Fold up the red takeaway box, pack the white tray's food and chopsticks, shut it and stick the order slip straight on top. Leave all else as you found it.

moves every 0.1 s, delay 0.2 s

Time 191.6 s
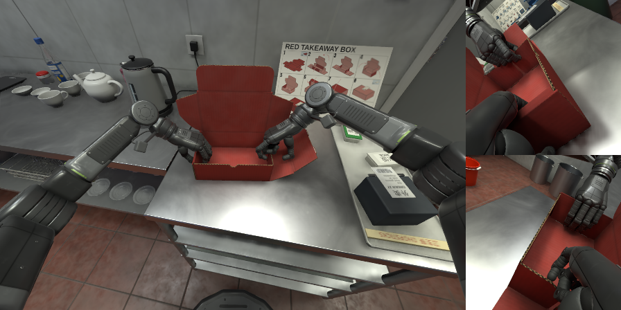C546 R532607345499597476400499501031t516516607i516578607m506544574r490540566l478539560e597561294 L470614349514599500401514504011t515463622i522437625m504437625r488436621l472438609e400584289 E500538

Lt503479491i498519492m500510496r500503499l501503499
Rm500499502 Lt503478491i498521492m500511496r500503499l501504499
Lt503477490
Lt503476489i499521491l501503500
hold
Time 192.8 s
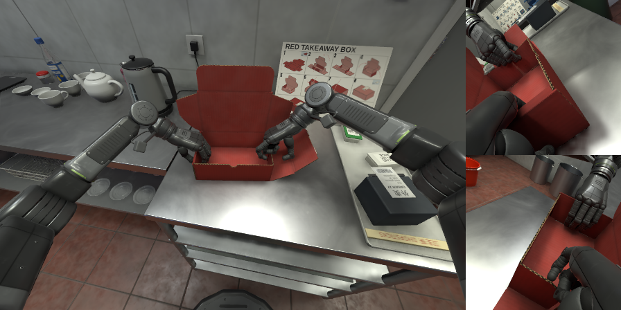C546 R533607345499597475400499501030t516516607i516578607m507543574r490540566l476538560e597561294 L469614349514599500401514504006t515461622i519440625m504440625r487439621l472439609e400584289 E500538

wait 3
R498506497m500501503 Lt503479491i501518492m500509496r500502500
R495505497 Lt503483494i501516494m500508497r500501500
R492504497l500501500 Lt502487496i500514495m500507497
R492500497 Lt501489496i499512495m501506497l501503499
R494489498l500500499 Lt501491497i499511496m501505497
R498476498m499500502l501500499 Lt501493498i500510497m500504498r499500500l501502500
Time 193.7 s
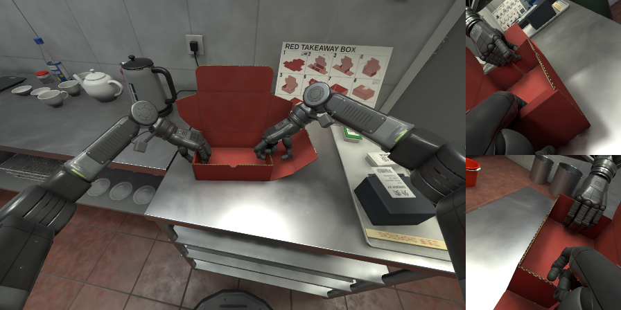C546 R531607345499597474400499501030t516516607i516578607m507543574r490540566l476538560e596561295 L469614349514599499401514504007t516462622i521441625m504440625r488439621l472440609e400584289 E500538

R502464499502500501500m499500499l502500500e504482498 Lt501492498r500501500l500501500
R507460499505501502500m500500498 Lt501490497i499510496
R514458500510501505500l502500500 Lt500488496i499511496m500504498
R519457501513501507500
R523456502515502508500 Lt501489497r500501500
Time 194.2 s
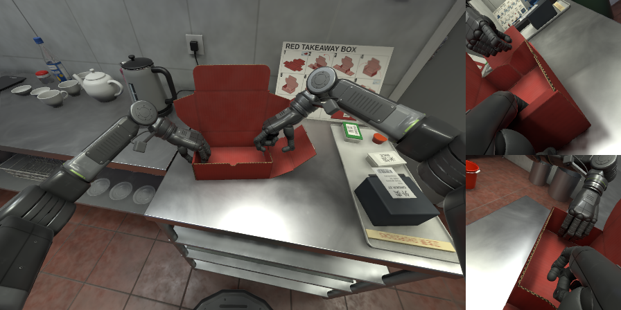C546 R531595344499597477400499501031t516516607i516578607m506544575r490540566l478539560e597555294 L469614349514599500401514503008t516464623i521441625m504441624r488440621l473441609e400584288 E500538

R521459502515502508500
R514474500510501505500
R505489500e506495494 Lt500491497i499510496m501504499
Lt500492498
Li499510497m500503499
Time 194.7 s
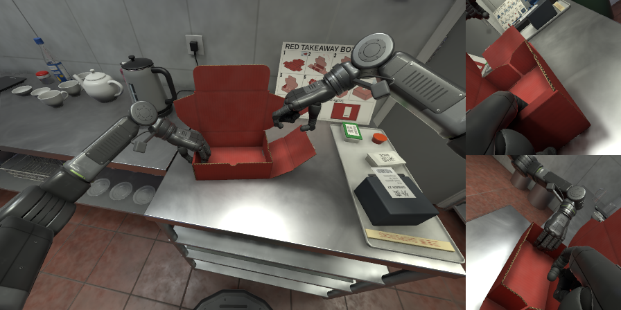C546 R539576346487599500401487502031t516516607i516578607m506544575r490540566l479539560e608551286 L469614349514599500401514503008t516464623i521441625m504441624r488441621l473441609e400584289 E500538

Lt500493498i500509497
Li500508497
R500499498 Lt500494498m500502499
R500498498 L499499499t500495498i499507497
R500498498 Lt500495499i499506498
L499499498t500493498
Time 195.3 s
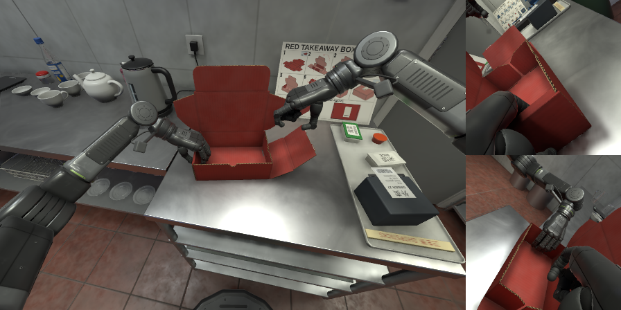C546 R539576346487599500401487502031t516516607i516578607m506544575r490540566l479539560e609550286 L469614349514599500401514503009t516465624i522442625m504441625r488441621l473441609e400584289 E500538

Lt500490497i500508497
hold
hold
hold
Rt501499501i500502503m500500501
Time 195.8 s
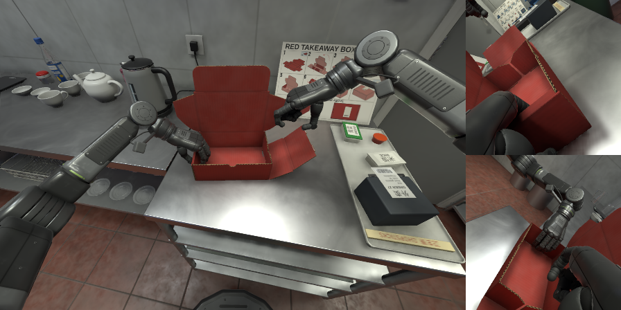C546 R539576346487599500401487502031t516516607i516578607m506544575r490540566l479539560e609550286 L469614349514599500401514503009t515465623i521442625m504441625r488441621l473441609e400584288 E500538

Rt502494509i500509512m499502515r500499506l500500502
Rt503485515i502519516m498516536r499502529l501498517
Rt498478514i503523512m498549546r495535553l498515542
Rt498481506i505513505m499557532r497558546l493550544
Rt499489500m500537512r499557523l492562523
Rt499494499i502502500m500519500r501530504l494545501
